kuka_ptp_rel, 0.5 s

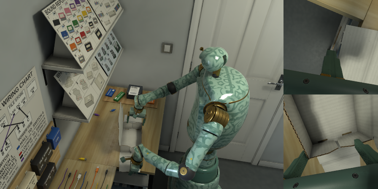R joints 47 13 -54 80 71 -112 -10, 505 -87 74, 12 1 -99, 99 6 12, 103. L joints 30 41 -45 90 61 -86 65, 481 303 16, 25 3 -97, 10 -100 -1, 0. Torso joints 368. Base. Camera 360 1272 1375, 7 -79 -61, -99 -12 5

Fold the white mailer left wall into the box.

R: GRIP(100.3)
L: PTP_REL {A1 -0.17, A2 -0.72, A3 -0.27, A4 -1.59, A5 -1.03, A6 1.50, A7 -0.96}
